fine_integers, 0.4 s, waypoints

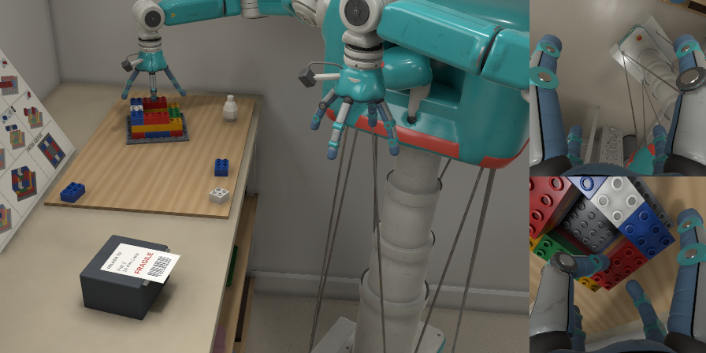R 102 -708 889, 0 0 -100, -70 -72 0, 29, tips 0 -20 121, 76 0 122, 0 22 122, -79 0 121. L 354 -8 1090, 0 0 -100, 0 -100 0, 126, tips 0 73 123, 73 0 123, 0 -73 123, -73 0 123. Base. Camera 1184 359 1541, -72 -47 -51, -56 83 4
10154,-70773,88915,29101,-11776,-44,2877,0,-2044,12104,7559,0,12220,0,2173,12177,-7886,0,12131,35422,-754,108969,-31407,0,19,12610,0,7273,12312,7277,0,12309,0,-7278,12309,-7280,0,12308,0,0,0

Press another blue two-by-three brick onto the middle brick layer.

18334,-68226,91966,28105,-13670,390,5763,0,-3534,12297,9367,0,11074,0,3566,12273,-9274,0,11138,35420,-721,108956,-31412,-1,12,12610,0,7273,12312,7277,0,12309,0,-7278,12309,-7280,0,12308,24,-3,0
